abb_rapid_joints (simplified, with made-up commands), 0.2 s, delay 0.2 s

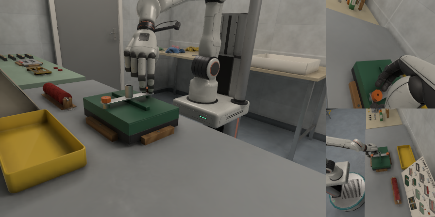R joints 2 -9 120 20 55 -77, 521 93 940, -1 0 -100, 74 67 -1, 42, tips 21 34 176, 33 98 177, 9 98 178, -14 58 90, -31 57 81. Torso joints 362. Camera 1016 686 1145, -65 -67 -35, -73 68 4
MoveAbsJ [2.0,-9.5,119.8,20.2,55.3,-77.3], v10, fine, tool0;
g_MoveTo 42.3;
Set_thumb [21.3,34.4,176.3];
Set_index [33.3,98.1,177.5];
Set_middle [9.0,97.8,177.6];
Set_ring [-14.0,57.6,90.0];
Set_little [-31.0,57.2,80.5];
Set_torso [361.5];

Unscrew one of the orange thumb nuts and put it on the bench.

MoveAbsJ [-4.6,-15.5,125.2,5.0,41.1,-35.6], v400, fine, tool0;
g_MoveTo 42.6;
Set_thumb [21.6,34.5,176.4];
Set_index [33.3,98.2,177.4];
Set_middle [9.0,97.9,177.6];
Set_ring [-14.0,57.7,93.0];
Set_little [-30.2,56.4,83.5];
